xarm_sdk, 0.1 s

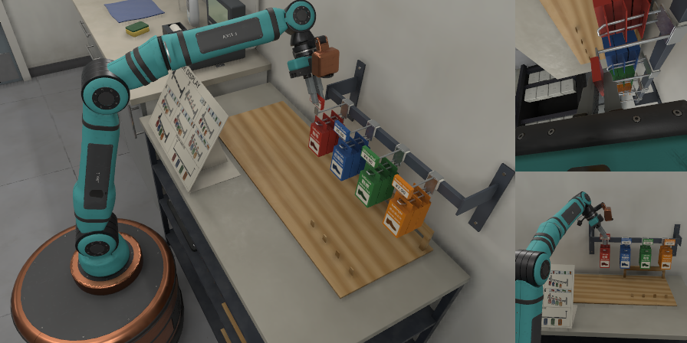R 635 -444 350, -13 -56 -82, 97 -26 2, 9. Base. Camera -208 -1056 1031, 51 51 -69, 72 -69 3
arm.set_servo_cartesian([635.1, -443.9, 350.0, 178.4, 34.8, 74.3])
arm.set_gripper_position(71)
base.move(0.0, 0.0, 0.0)

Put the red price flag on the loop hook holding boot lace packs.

arm.set_servo_cartesian([636.6, -444.1, 345.4, 178.5, 34.8, 74.3])
arm.set_gripper_position(1)
base.move(0.1, -0.1, 0.0)
